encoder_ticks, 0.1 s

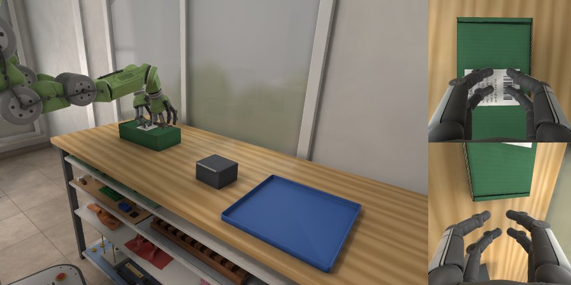R joints -18 12 71 16 26 -91 28, 666 -7 136, 39 12 -91, 88 26 41, 26, tips 18 -23 147, 18 19 147, -18 21 146, -18 -3 146. L joints 5 28 29 48 65 -124 58, 650 159 100, 11 -36 -93, -96 -27 -2, 22, tips 19 19 147, 18 -19 147, -18 -18 146, -18 19 146. Torso joints 731. Base. Camera 96 -1063 508, 58 73 -36, 79 -61 3
1839,2188,2858,2235,2345,1016,2372,26,18,-23,147,18,19,147,-18,21,146,-18,-3,146,2109,2365,2381,2598,2787,637,2708,22,19,19,147,18,-19,147,-18,-18,146,-18,19,146,731,0,0,2048

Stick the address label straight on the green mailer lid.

1839,2193,2854,2234,2344,1017,2372,26,18,-23,147,18,19,147,-18,21,146,-18,-3,146,2110,2370,2370,2590,2784,645,2701,22,19,19,147,18,-19,147,-18,-19,147,-18,19,147,730,0,0,2048
